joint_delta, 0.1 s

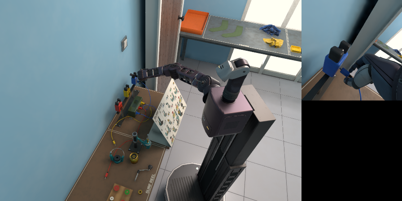R joints 36 66 -55 49 42 -65 119, 375 -663 170, 18 -10 -98, -47 -88 0, 9, tips 15 25 104, 14 55 106, 6 38 53, -8 36 47, -18 35 43. Torso joints 853. Base. Camera 534 602 1373, -13 -65 -74, -99 17 2

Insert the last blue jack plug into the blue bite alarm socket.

R483514502531505488525501t499499500i499500500m500499507r500498506l500498504 B500500500
